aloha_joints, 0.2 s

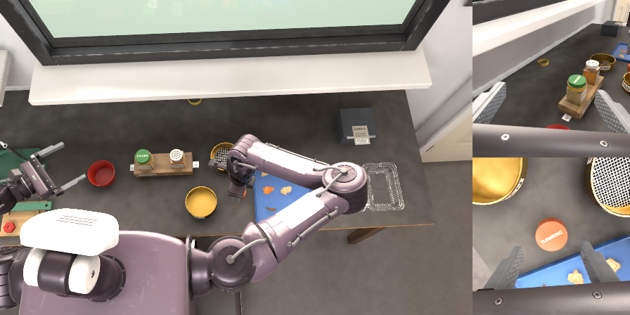R joints 87 63 -117 117 -63 -15 -109, 360 -263 72, 0 0 -100, 94 -33 0, 70. L joints 24 96 -75 120 21 28 -128, 421 236 222, 58 -78 -25, -82 -56 -15, 110. Torso joints 782. Base. Camera -5 -229 1309, 36 -2 -93, -5 -100 0
[0.425, 1.681, -1.305, 2.099, 0.361, 0.490, -2.240, 1.00, 1.511, 1.095, -2.048, 2.044, -1.095, -0.259, -1.910, 0.64, 0.782, 0.000, 0.000, 0.000]

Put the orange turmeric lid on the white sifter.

[0.425, 1.680, -1.304, 2.098, 0.360, 0.490, -2.239, 1.00, 1.464, 1.068, -2.060, 1.998, -1.044, -0.277, -1.935, 0.64, 0.782, 0.000, 0.000, 0.000]
